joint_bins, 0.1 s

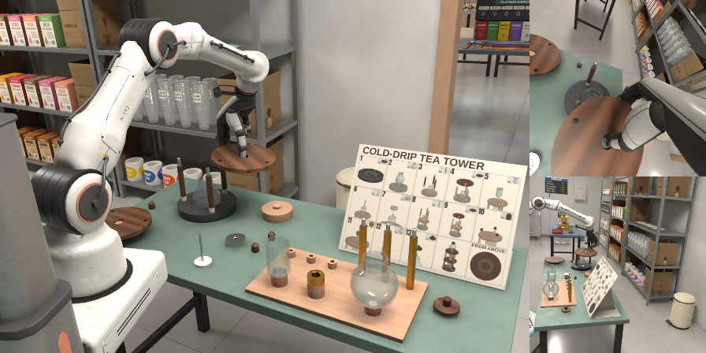R joints 16 42 70 8 70 -95, 731 -107 201, -14 -14 -98, 66 73 -19, 67, tips 23 27 178, 33 117 177, 9 114 178, -14 57 93, -30 55 84. Torso joints 474. Camera -640 -561 731, 89 24 -39, 23 -97 -5

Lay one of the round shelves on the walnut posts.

123 124 129 126 121 150 97 128 128 128 128 128 128 128 128 128 128 128 128 128 128 128 128
